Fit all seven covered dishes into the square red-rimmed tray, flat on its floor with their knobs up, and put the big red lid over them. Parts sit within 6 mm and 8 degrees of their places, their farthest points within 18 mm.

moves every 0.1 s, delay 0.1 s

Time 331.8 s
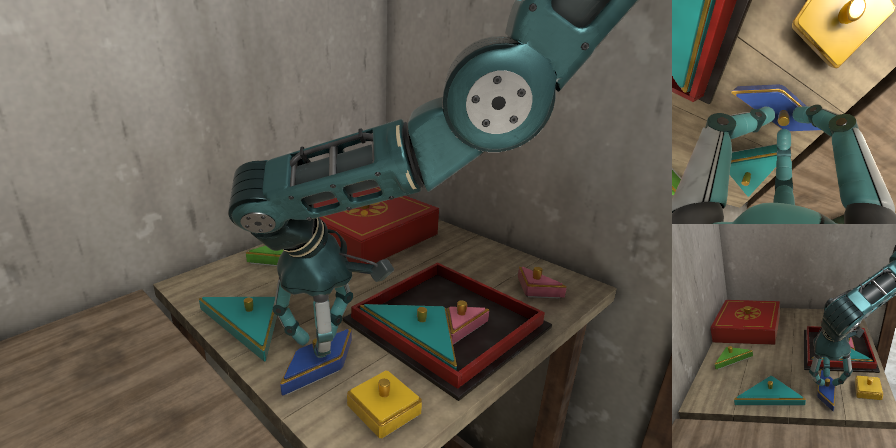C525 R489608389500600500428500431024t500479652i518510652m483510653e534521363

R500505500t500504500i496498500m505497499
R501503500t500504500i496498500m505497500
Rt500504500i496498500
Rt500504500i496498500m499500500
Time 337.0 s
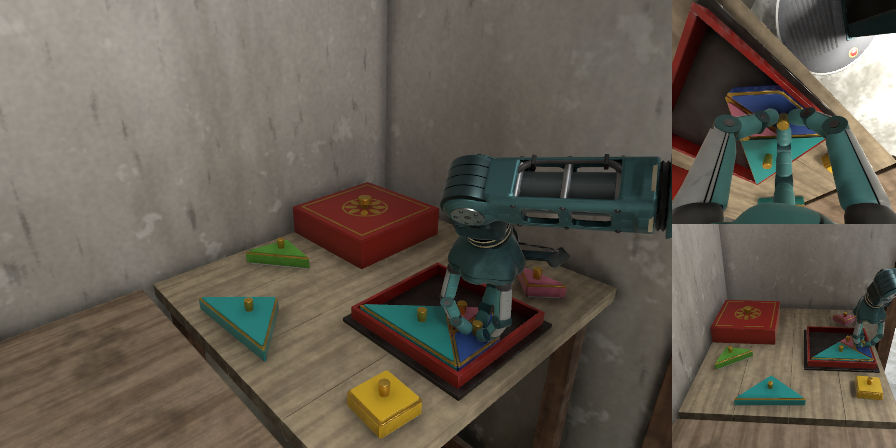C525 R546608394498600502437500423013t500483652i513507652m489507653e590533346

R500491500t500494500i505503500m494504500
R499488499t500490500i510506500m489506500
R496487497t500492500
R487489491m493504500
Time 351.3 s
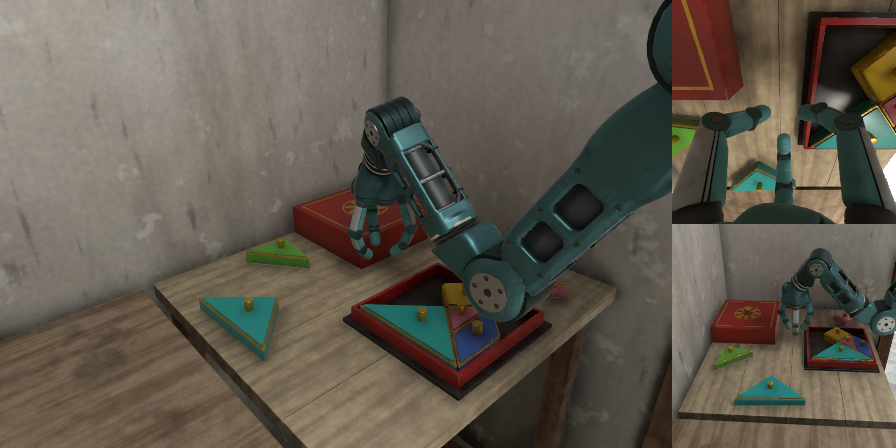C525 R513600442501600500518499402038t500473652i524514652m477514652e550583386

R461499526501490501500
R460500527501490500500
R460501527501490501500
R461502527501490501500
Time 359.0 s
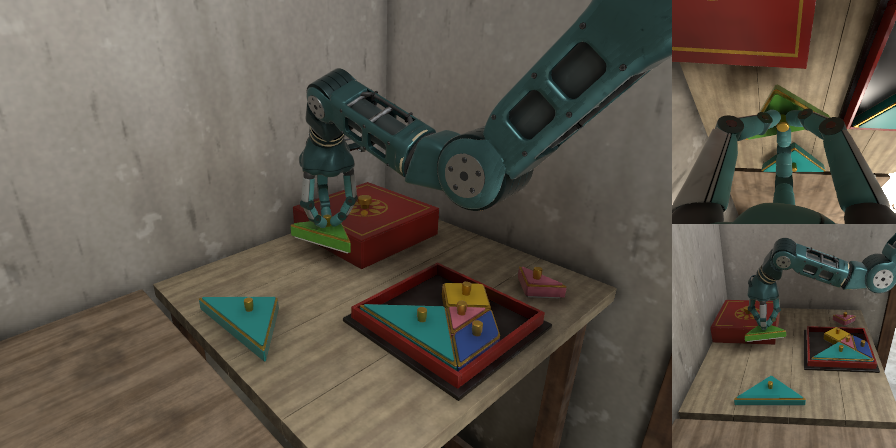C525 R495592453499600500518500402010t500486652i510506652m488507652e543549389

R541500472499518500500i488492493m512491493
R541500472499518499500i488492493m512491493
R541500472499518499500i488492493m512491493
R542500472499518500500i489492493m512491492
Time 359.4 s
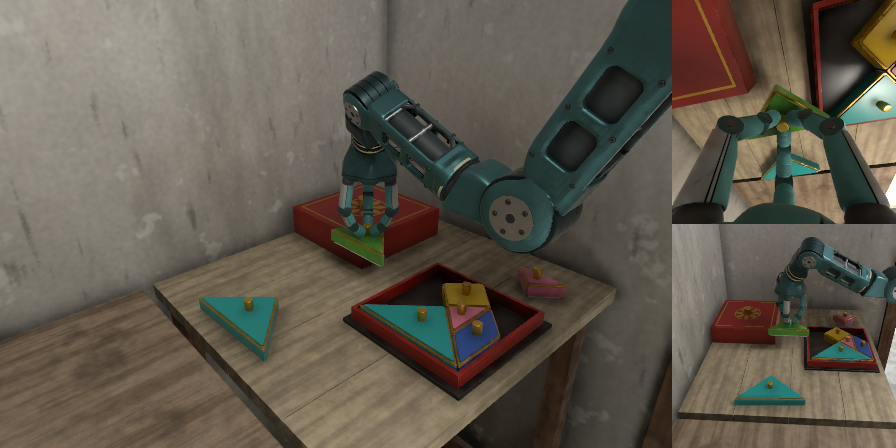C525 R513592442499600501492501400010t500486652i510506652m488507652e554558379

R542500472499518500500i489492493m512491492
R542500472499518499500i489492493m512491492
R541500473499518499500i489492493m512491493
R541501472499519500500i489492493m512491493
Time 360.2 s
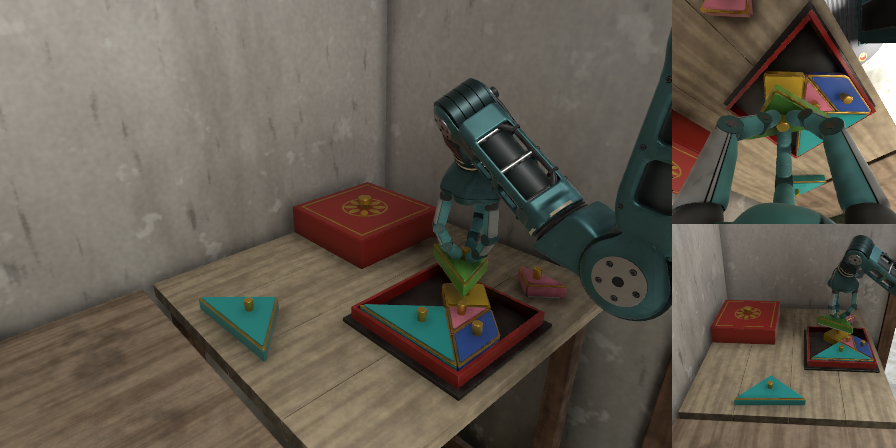C525 R550593419498600500440499420009t500486652i510506652m488507652e575565357

R527508481499512500500i489492493m511491492
R520510487499509500500i489492493m511490492
R511511493500505499500i489492493m511490493
R505510497500502499500i489492493m511490493
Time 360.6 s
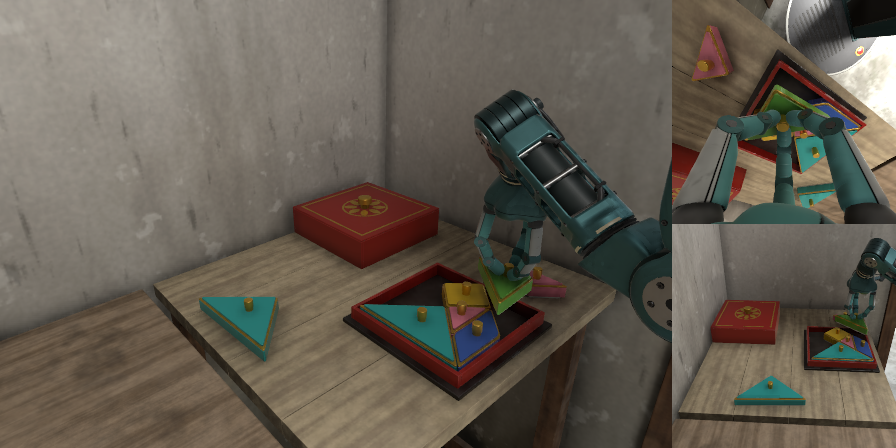C525 R563596411498600500426499433010t500486652i510506652m488507652e582565347

R502506499i489492493m511490493
Ri489492493m512490492
Ri489492493m512490492
Ri489492493m511490492
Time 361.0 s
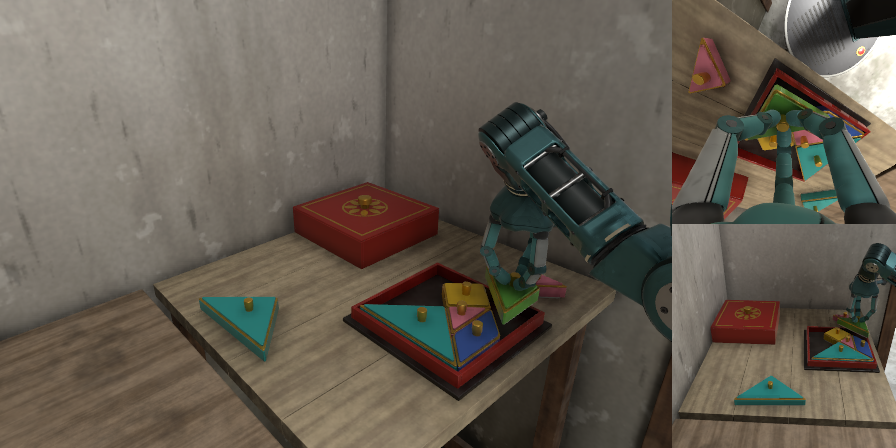C525 R565599410499600500425499434010t500486652i510506652m488507652e583565345

Ri489492493m511490493
R500501499i489492493m511490493
R500502499500501500500i489492493m511490493
R500504499i489492493m511490492
R500506499i489492493m511490492
R500508499i489492493m511490492
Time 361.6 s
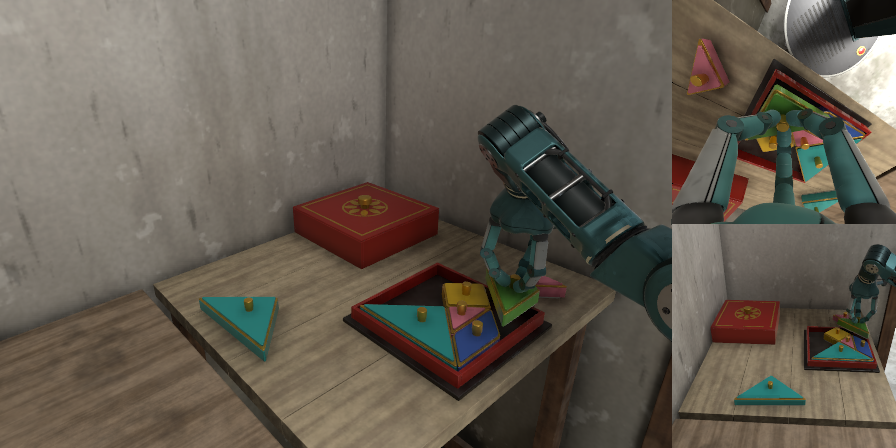C525 R564600410499600500424499435010t500486652i510506652m488507652e583565344

R500510500i489492493m511490493
R500511500i489492493m511490493
R500510500i489492493m511490493
R500510500500500501500i489492493m511490493
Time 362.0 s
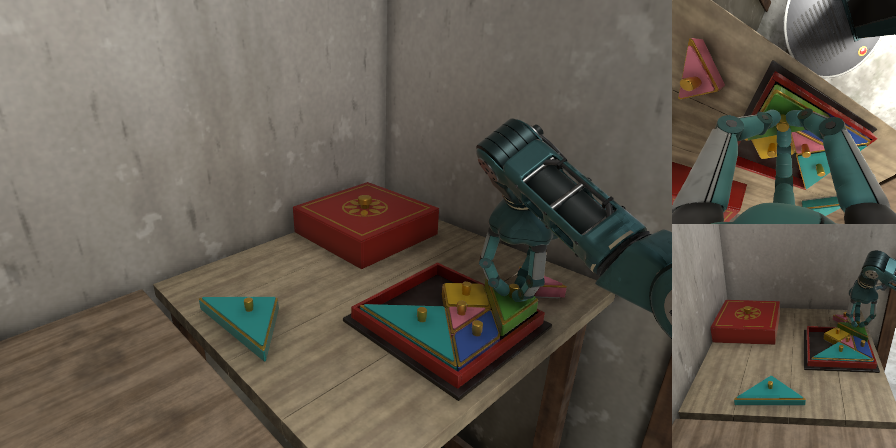C525 R565604409499600500424499435010t500486652i510506652m488507652e584564343

R500509500i489492493m511490492
R500506500i489492493m511490492
R500504500i489492493m511490492
Ri489492493m511490493
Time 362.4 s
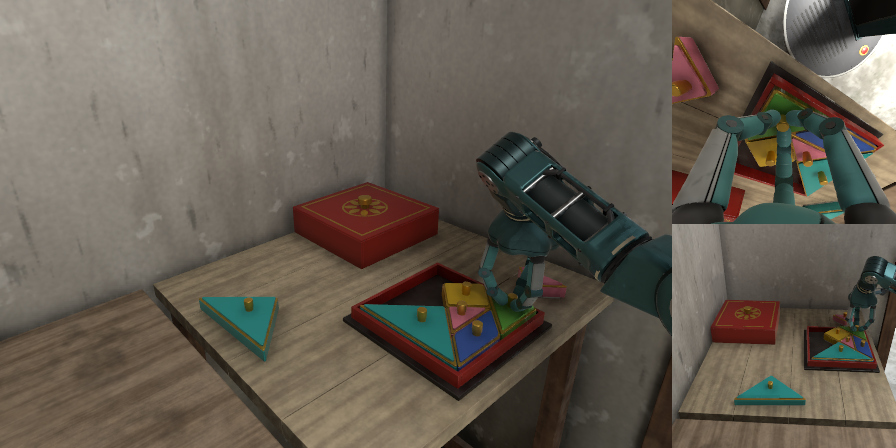C525 R564608409498600500424499434010t500486652i510506652m488507651e585564342

Ri489492493m511490492
Ri489492493m511490492
Ri489492493m511490492
Rt500507497i492494495m508492495
Rt500502499i497498499m503497499
Rt500499500i501500500m499500500
Rt500499500i501501500
R500499500t500498500i502501500m499501500
R500495500t500498500i502501500m498501500
R501491500t500494500i506504500m495503500
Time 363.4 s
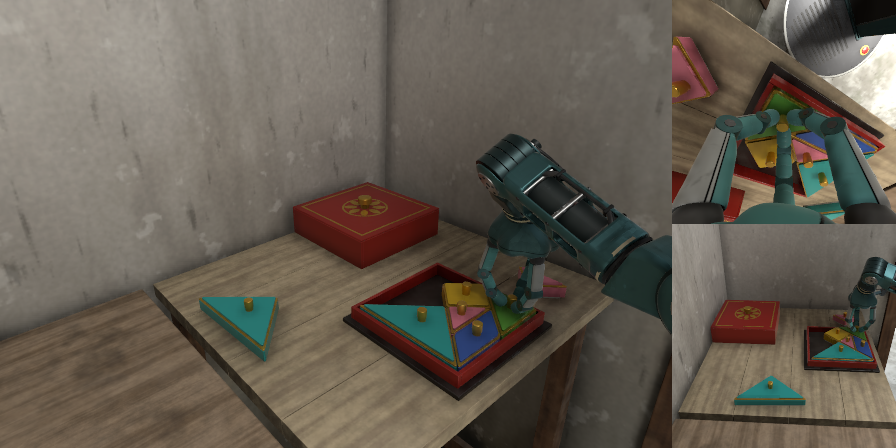C525 R564608409498600500424499435014t500484652i512507652m486508652e585564342

R501488501t500489500i511506500m490506500
R503487504500498500500t500491500i510506500m492505500
R509488511500495499500
R515491518500491499500
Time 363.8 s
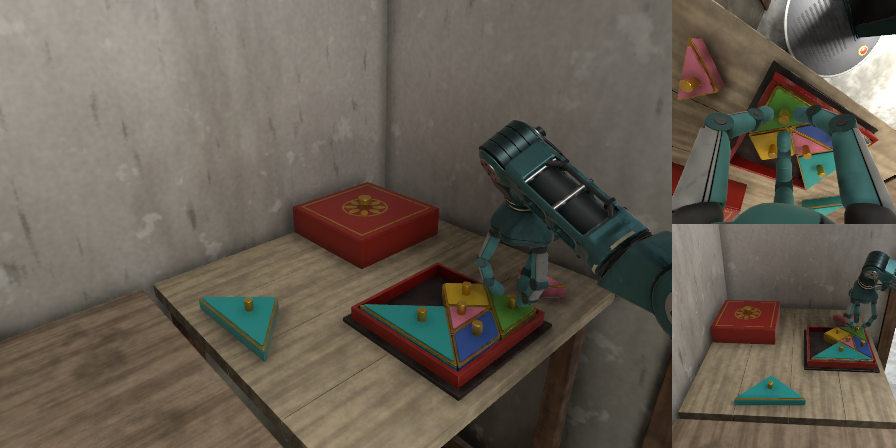C525 R565604410498600500425499434032t500475652i520512652m479512652e584564343

R521496526500487499500
R525499531500485499500
R526501532500485499500
R525503530501485499500
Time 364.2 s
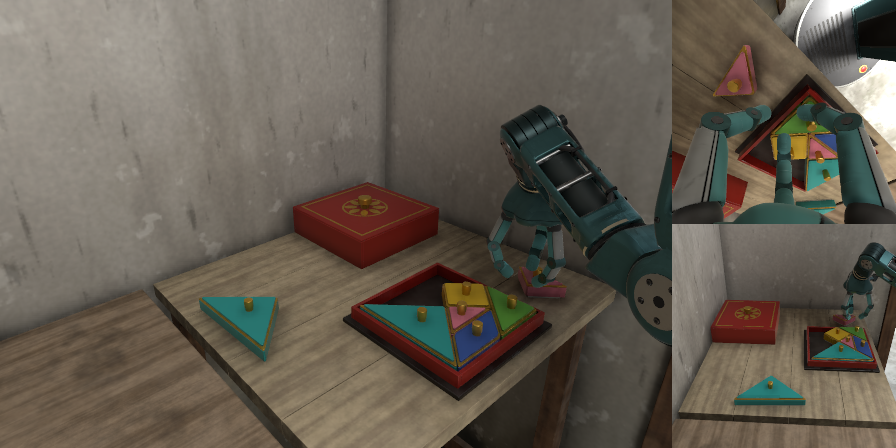C525 R573601421499600499438499421037t500473652i523513652m477513652e580565347

R521503525501488499500
R516503518501491500500
R510503511501494500500
R504502505
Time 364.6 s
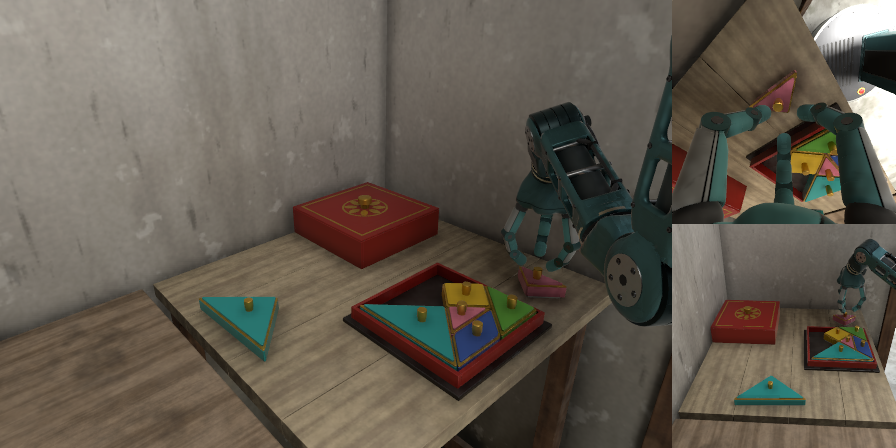C525 R582603432500600500454499411037t500473652i523513652m477513652e578565354

R501501502
hold
hold
R500502499t500502500i498499500m502499500
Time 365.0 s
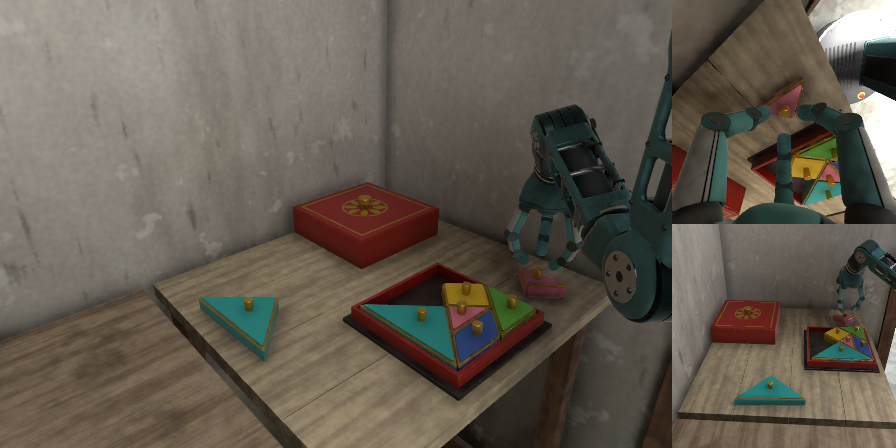C525 R584603434500600500456500410037t500473652i523513652m477513652e578565355

R500504499t500504500i496498500m504498500
R500508499
R500510499t500504500i496497500m504498500
R500511499t500504500i496497500m504498500
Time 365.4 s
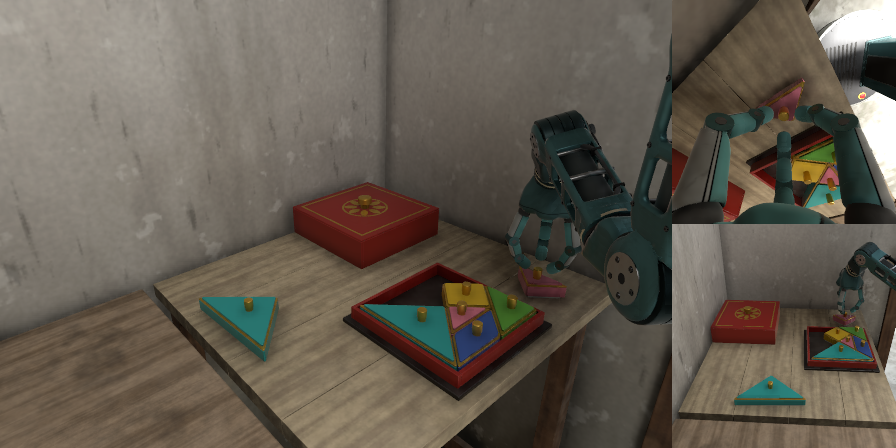C525 R584606434500600500456500410030t500477652i520512652m480512652e578565354

R500511500i496497500
R500509500t500504501i495497500m504498501
R500506500t500504501i495497500m504498501
Rt500504500i495497500m504498500
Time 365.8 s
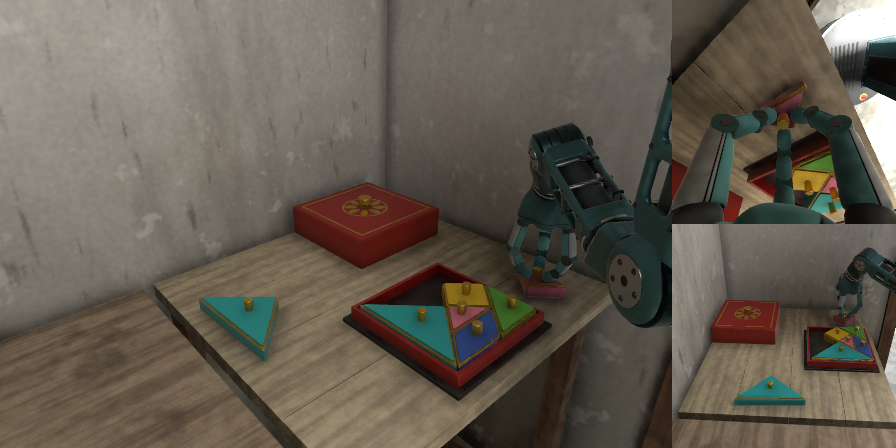C525 R584610433500600500456500410020t500481652i515509653m484510653e578565353

Rt500506500i495497500m505497500
Rt500506500i495497500m505497500
Rt500500499i499500500m505497500
Rt500503498i496498498m504498498
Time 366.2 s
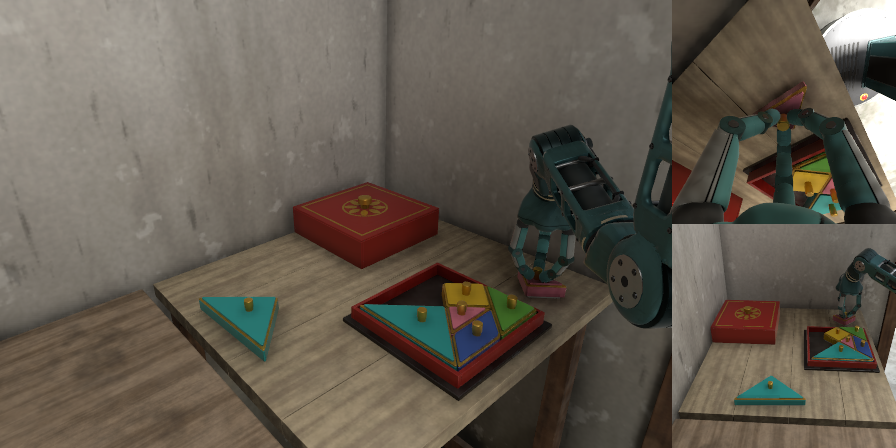C525 R584610433500600500456500410012t500485654i511507654m487507654e578565353

R500500500t500506496i492495495m507496495
R500496500t500510496i488493493m510494493
R500490500t500508497i491494495m508496495
R497485501t500507497
R492483501500499500500
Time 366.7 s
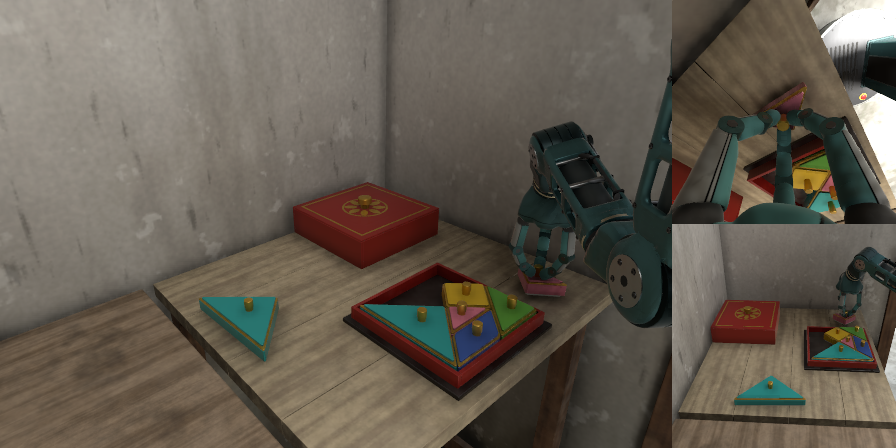C525 R584608433500600500456500410010t500486652i511506653m489507652e578565353

R481482501t500508496i490494494m509495495
R469483502i489493494m510494495
R459486503500499500500t500509496i488493493m511494494
R453490503
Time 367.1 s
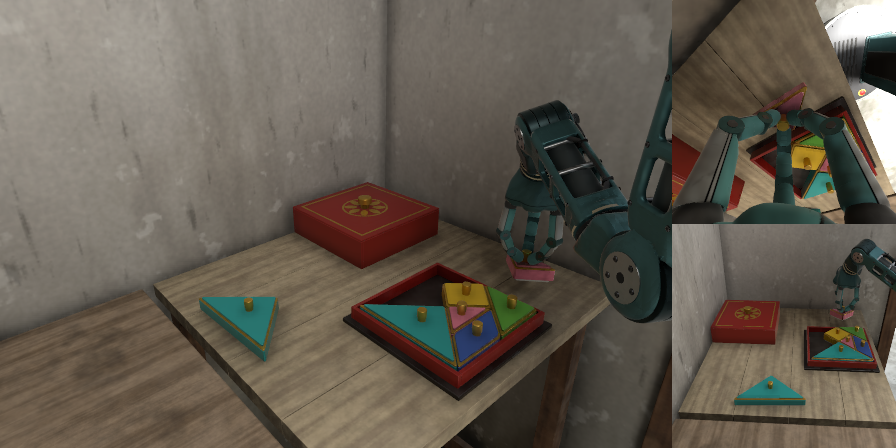C525 R575601434500600500456500410010t500486652i511506653m489507652e578565356

R452494503
R455498503
R463500502499499501500
R473501502
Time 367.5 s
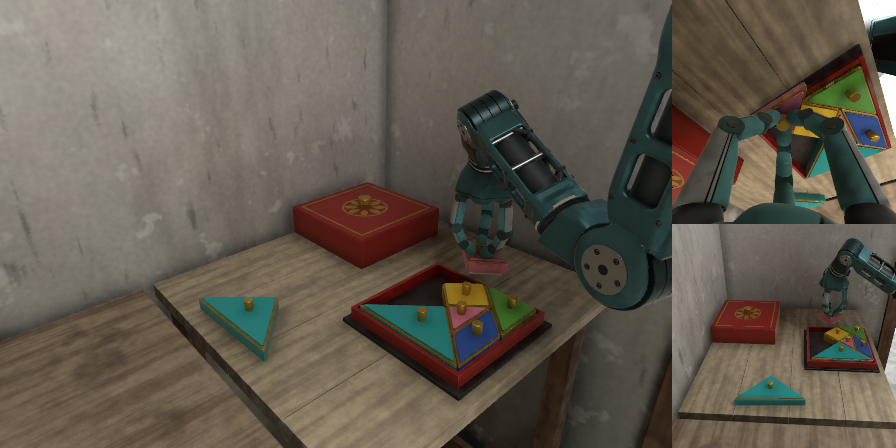C525 R555598434501600501457501410010t500486652i511506653m489507652e574564362

R484501501
R493500501
hold
R500500500
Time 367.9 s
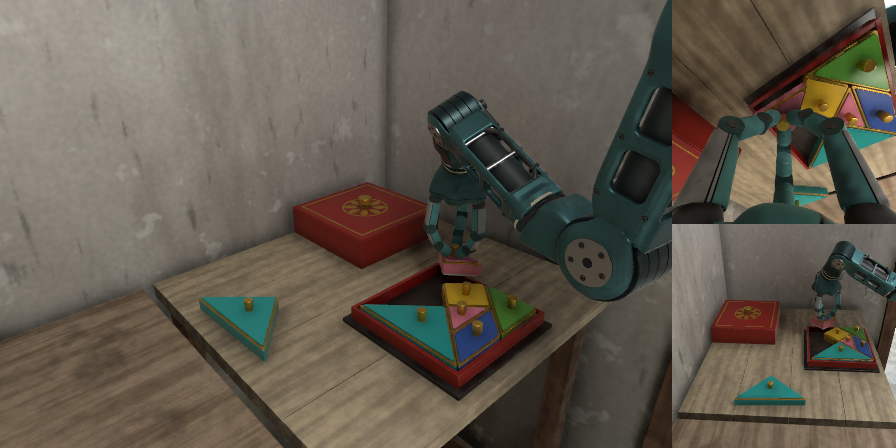C525 R547599434500600500458500409010t500486652i511506653m489507652e571564365

hold
hold
R501502499501500499500
R501503499
R500505499
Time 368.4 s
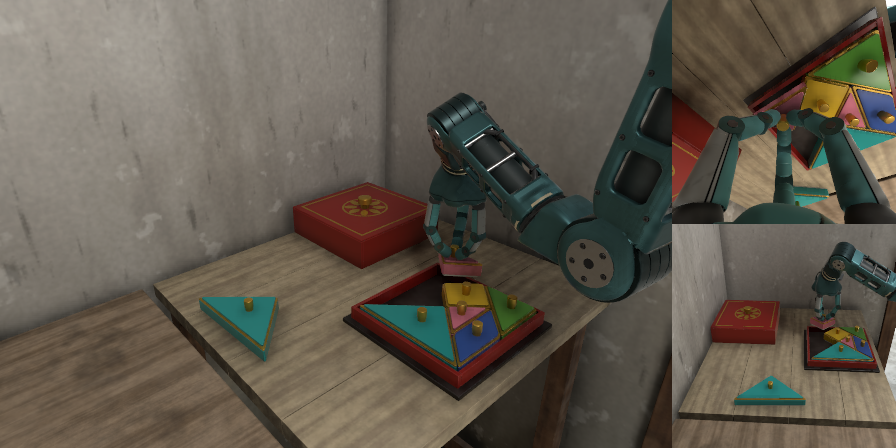C525 R547599434501600501458501409010t500486652i511506653m489507652e571564365

R500506500
R501508500i489492493
R500509500501500500500i489492493
R500510500i489492493
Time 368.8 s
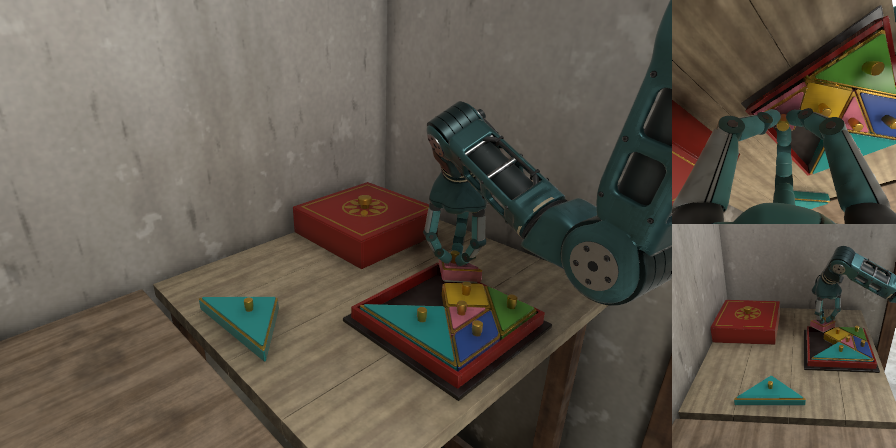C525 R547602434501600501458501409010t500486652i511506653m489507652e572564364

R500511500i489492493
R500510500i489492493
R500509500i489492493
R500507500i489492493
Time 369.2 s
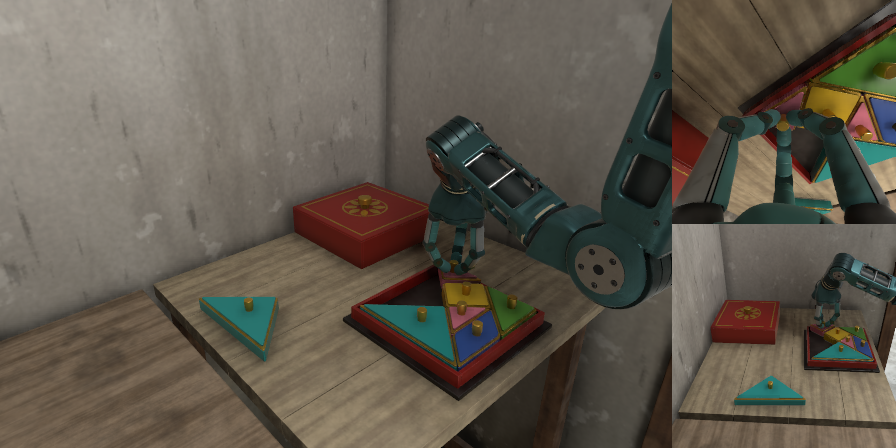C525 R547607434501600501458502409010t500486652i511506653m489507652e572564363

R500505500i489492493
Ri489492493
Ri489492493
Ri489492493
Ri489492493
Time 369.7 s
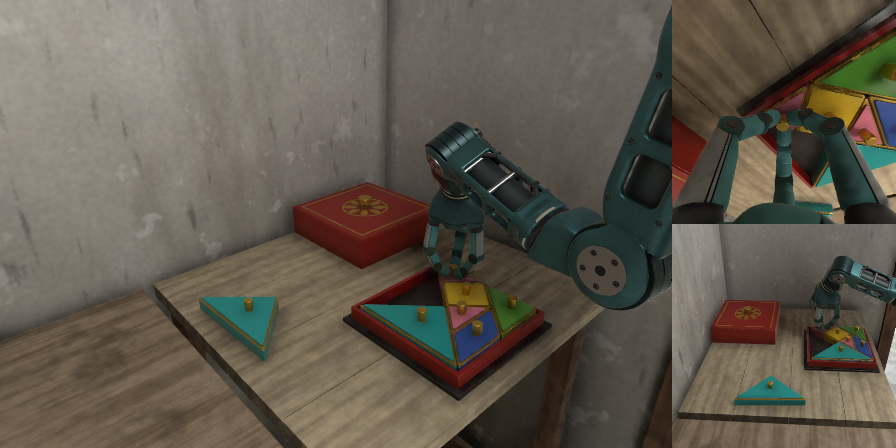C525 R547609434501600501458502409010t500486652i511506652m489507652e573564362

Rt500507497i492494495m508495496
Rt500502499i497498499m503498499
R500499500t500499500i501500500m499500500
Rt500499500i501501500m499501500
R500499500t500498500i502501500m498501500
R500494500t500498500
R500489500t500495500i506503500m495503500
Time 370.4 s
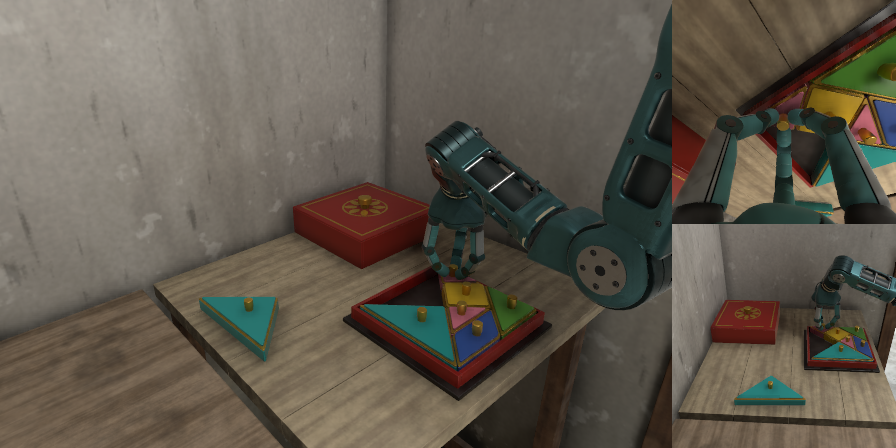C525 R547608434501600501458501409014t500484653i513507653m487508653e573564362

R498486499500499500500t500490500i510506500m491505500
R493485499499497499500t500491500i510506500m491505500
R482488497499493499500
R472492496500488500500
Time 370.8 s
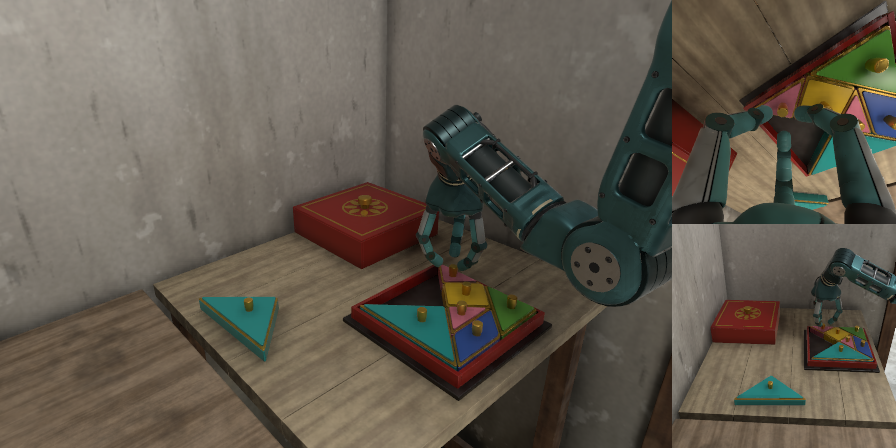C525 R545602434501600501461501408034t500474653i522512653m479512653e572564364

R464496494500484500500
R460499493500482500500
R457500493499481501500
R457501493499481501500
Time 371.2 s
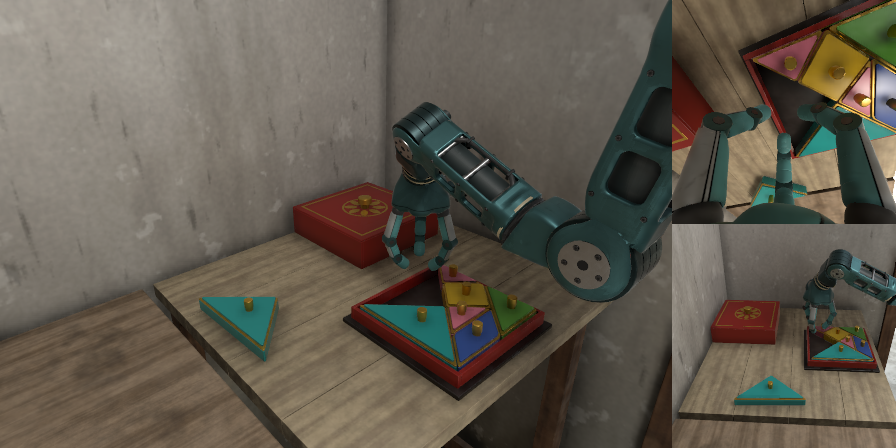C525 R529600431502600501485502401037t500473653i524514653m477513653e568564365

R457501493500481500500
R457501493500481500500
R457501493499481501500
R458502492499482501500
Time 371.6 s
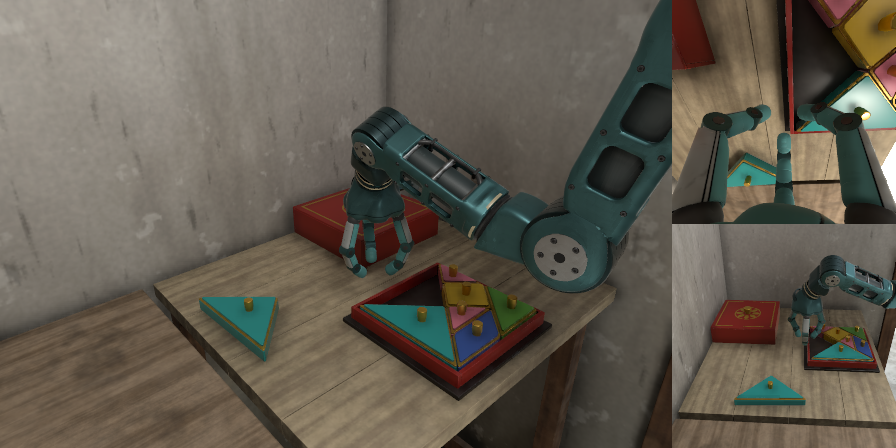C525 R510601427502600501514501401037t500473653i524514653m477513653e561562368

R458502493500482501500
R457502493500481501500
R457501493500481501500
R458501493500482501500
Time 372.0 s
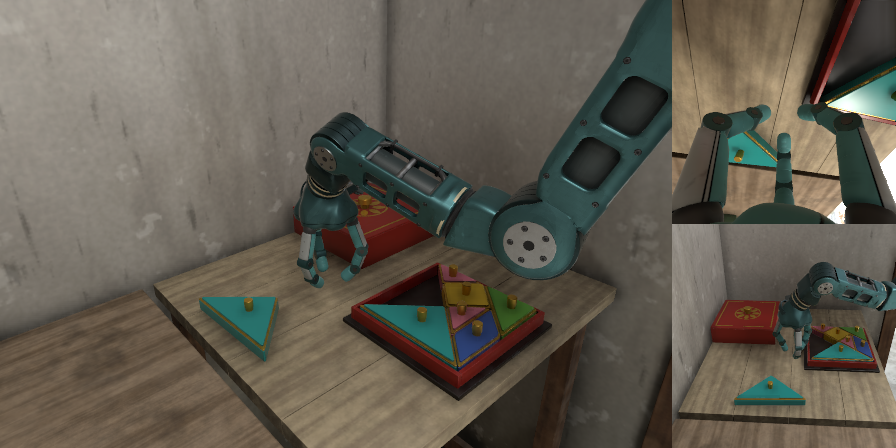C525 R491602423501600500541500409037t500473653i524514653m477513653e553559370

R458502493500482501500
R458502493500481501500
R460501493500482501500
R464501494499484501500
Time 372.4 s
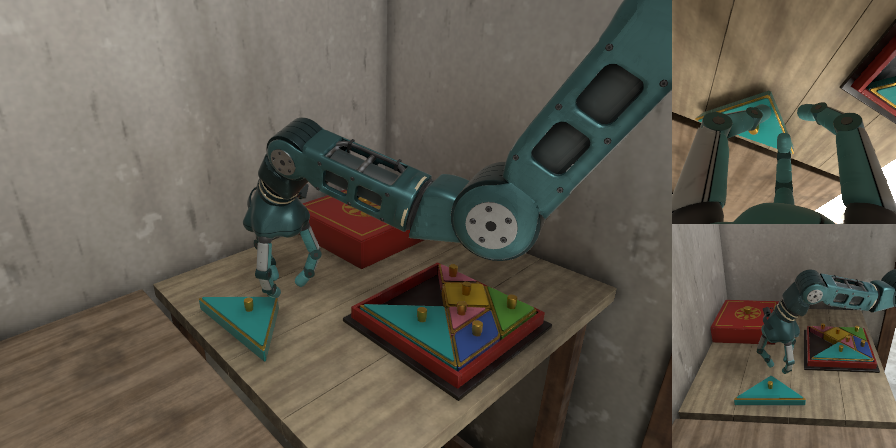C525 R472603419501600501565500424037t500473653i524514653m477513653e542555373

R472501496500488501500
R480501497500491501500
R488501498500495500500
R495501499500498500500
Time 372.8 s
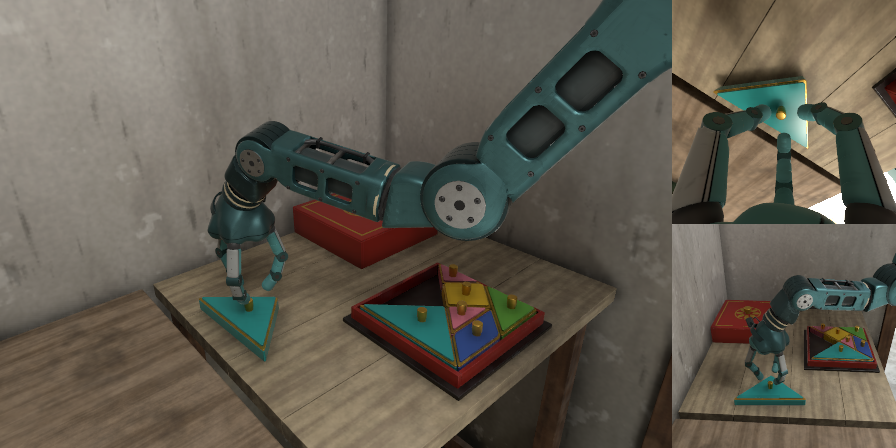C525 R461603417501600500577500437037t500473653i524514653m477513653e534549376

hold
hold
hold
R500502500t500504500i496498500m503498500
R501504500t500506500i495497500m505497500
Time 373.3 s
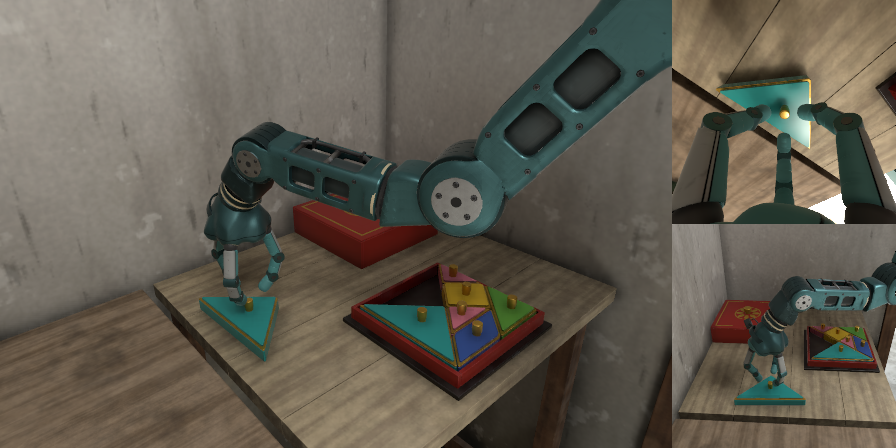C525 R461604417500600500578500437037t500473653i524514653m477513653e533549376

R501507499t500506500i495497500m505497500
R501510499t500506499i494497499m506497499
R500511500t500506499i494497499m506497499
R501511500t500505500i495497500m505497500
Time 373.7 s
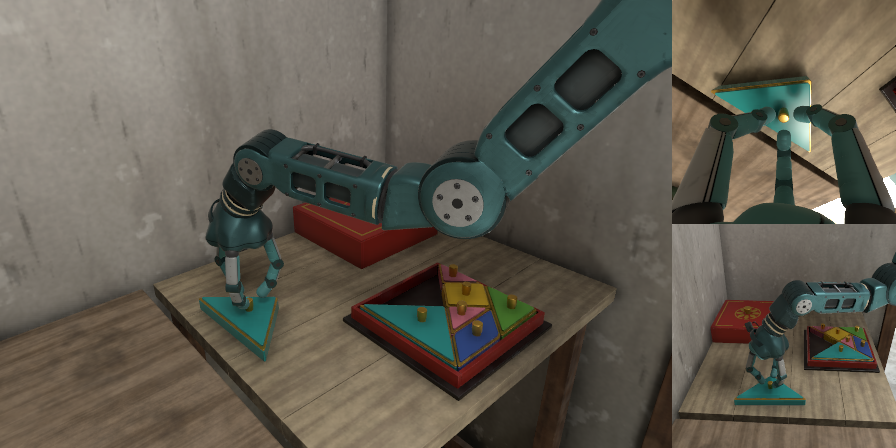C525 R461607416500600500578500437025t500480653i518511653m482510653e533549376

R500508500t500504500i496497500m504498500
R500505500t500504500i496498500m504498500
Rt500501500i495497500m505497500
R500501500t500499500i495497500m501500500
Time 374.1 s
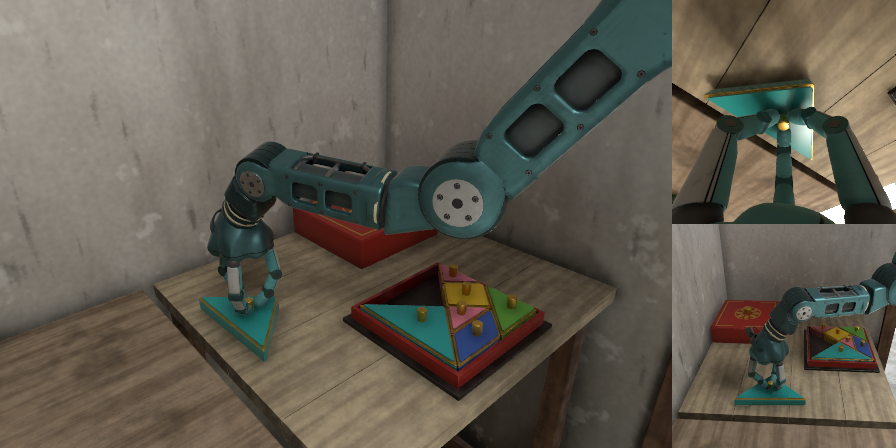C525 R461610417500600500578500437013t500485652i513508653m487508653e533549376

Rt500506497i492496495m508496495
Rt500513494i485491490m515491490
Rt500513494i486492490
R500499500
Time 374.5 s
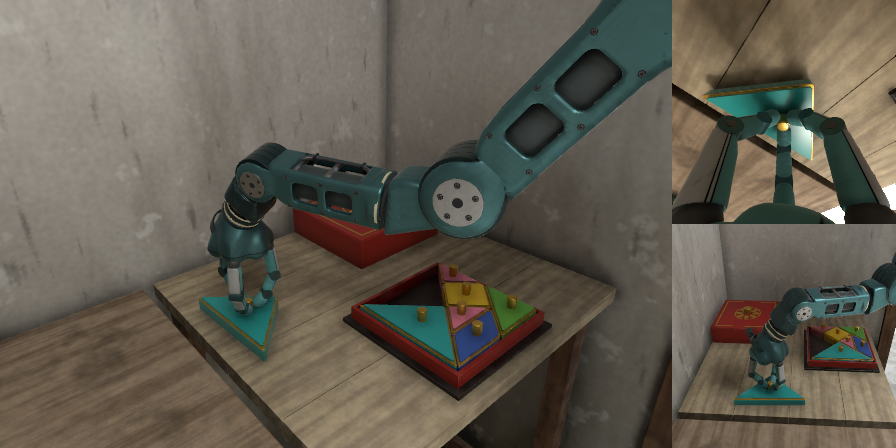C525 R461611417500600500578500437010t500486652i511506652m489507652e533549376

R501494500
R501489500
R502484500500501501500t500513493i485491490m516490490
R505481500500503500500t500515492i483490488m518489488
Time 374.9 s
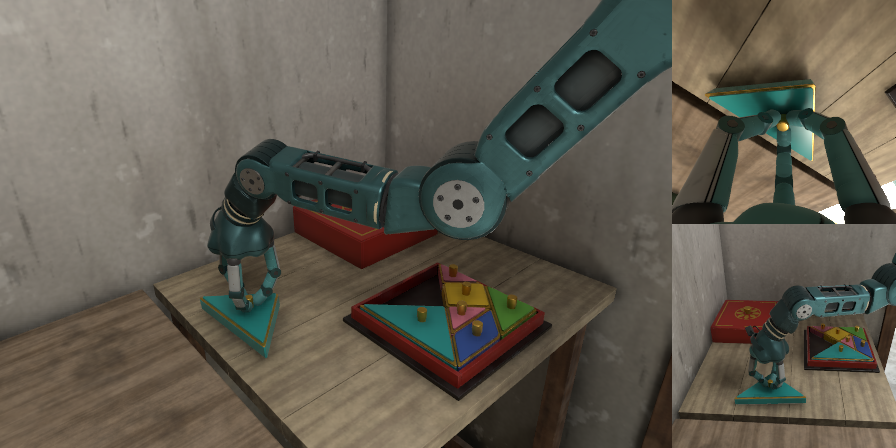C525 R461609417500600500578500437009t500486652i511506652m489507652e534549376

R511479501500508500500t500516492i482489488m519488488
R518479501500512500500t500516491i481489487m520488486
R524481502500516500500
R527482502500518500500m519488487
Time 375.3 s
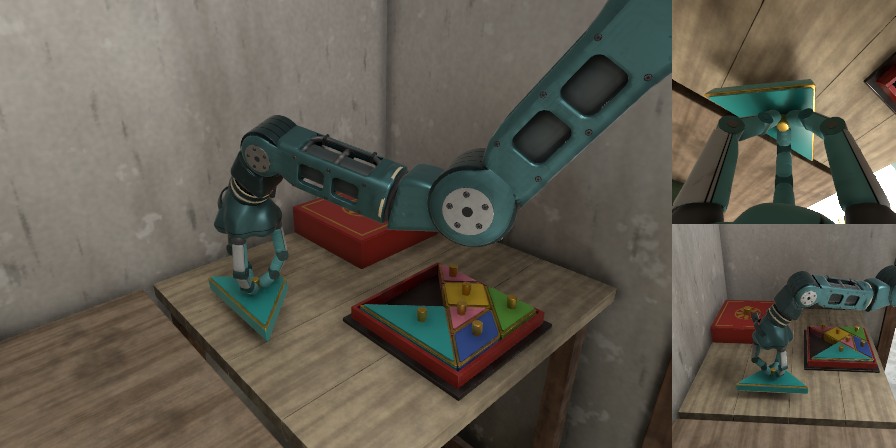C525 R466600417500600500571500429009t500487652i510506652m489506652e537551374

R529486502500519500500
R529490502500519500500m519488487
R528493502500519500500m519487487
R527495502500519500500m519487487
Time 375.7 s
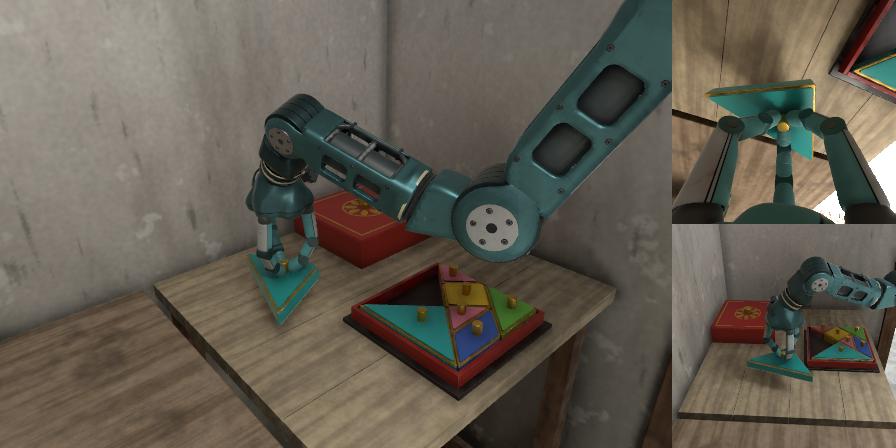C525 R478594418499600501548501412009t500487652i510506652m489506652e543555372

R528496502500519500500i482488487m519487487
R528496502501519500500i482488487m519487487
R528497502501518500500i482488487m519487487
R528497502500518500500i482488487m519487487
